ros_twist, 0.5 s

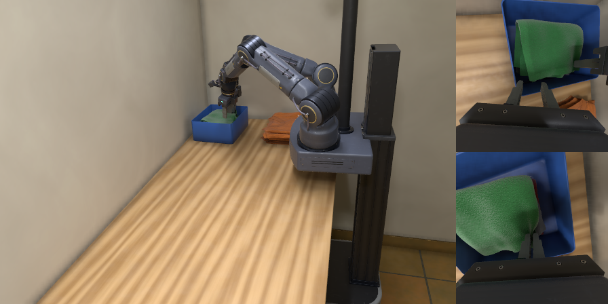R 521 -405 114, 0 0 -100, -29 -96 0, 4. L 511 -237 154, 16 -31 -94, -31 -92 25, 37. Base. Camera 32 1595 809, 23 -88 -41, -97 -23 -5

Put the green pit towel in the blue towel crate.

right_twist: {linear: {x: 0.000, y: 0.000, z: 0.000}, angular: {x: 0.00, y: 0.00, z: 0.00}}
right_gripper: {position: 0.000}
left_twist: {linear: {x: -0.003, y: -0.043, z: -0.043}, angular: {x: -0.04, y: 0.20, z: 0.41}}
left_gripper: {position: 0.037}
cmd_vel: {linear: {x: 0.000, y: 0.000}, angular: {z: 0.000}}
